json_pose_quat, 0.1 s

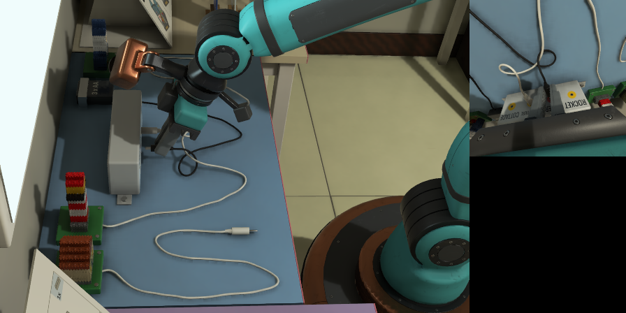R 584 108 50, 39 11 -91, -26 97 0, 10. Camera 361 930 827, 9 -73 -68, -98 -19 8
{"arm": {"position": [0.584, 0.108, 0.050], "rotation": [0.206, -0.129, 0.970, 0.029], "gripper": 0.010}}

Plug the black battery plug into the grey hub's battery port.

{"arm": {"position": [0.587, 0.109, 0.049], "rotation": [0.206, -0.133, 0.969, 0.029], "gripper": 0.000}}
